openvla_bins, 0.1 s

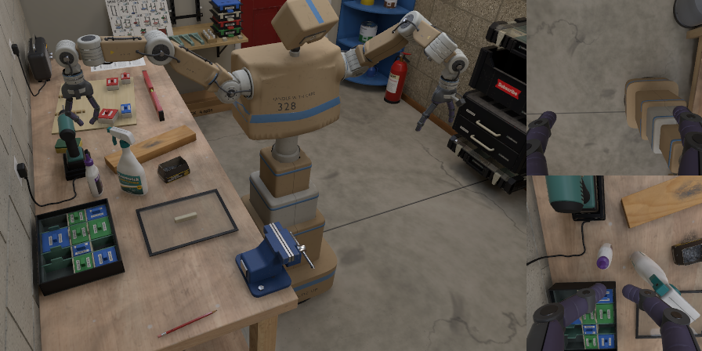R -592 -182 1446, -2 78 63, 94 -20 27, 17, tips 0 -17 146, 0 17 147. L 615 -187 1548, -2 77 63, -91 24 -33, 126, tips 0 75 146, 0 -74 147. Base. Camera 1965, 2 -78 -63

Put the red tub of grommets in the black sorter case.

128 127 128 128 128 128 34 128 128 128 128 128 128 128 128 128 128 128 128 255 128 128 128 128 128 128 105 134 128
